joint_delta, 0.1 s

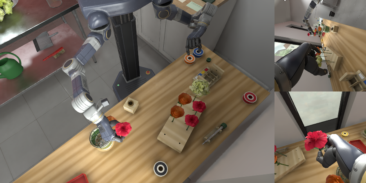R joints 45 92 -62 45 94 -66 31, 707 -325 1128, 17 64 -75, 94 -33 -7, 0, tips 18 36 106, 19 52 108, 6 43 66, -9 40 59, -20 39 55. L joints 72 61 -43 114 102 -84 -62, 438 232 1109, 63 -16 -76, -6 97 -25, 48, tips 15 -4 125, 15 -90 126, 6 -44 74, -10 -41 66, -21 -39 60. Torso joints 546. Base. Camera 954 -324 1938, -45 15 -88, 42 90 -6

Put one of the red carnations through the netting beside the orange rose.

R503516525410520425390500t501504499i501497498m500500500r500500500l500500500 Lt500500500i500500500m500500500l500500500 B500500500
